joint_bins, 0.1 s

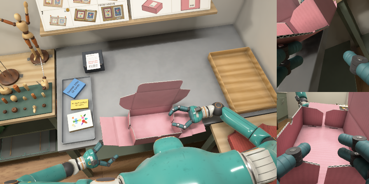R joints 19 48 -33 93 139 -61 -20, 355 -107 864, -2 100 -6, 99 2 15, 39, tips 0 -27 144, 12 30 146, -12 30 147. L joints 30 82 -83 107 23 46 70, 273 214 823, 28 -94 -18, -79 -12 -60, 59, tips 0 39 145, 12 -38 147, -12 -37 146. Torso joints 483. Base. Camera -94 170 1944, 51 -11 -85, -20 -98 1

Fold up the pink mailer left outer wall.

128 128 128 128 128 128 128 91 128 128 128 128 128 128 128 128 128 134 129 128 128 118 127 126 119 128 128 128 128 128 128 128 128 128 128 128 128 128
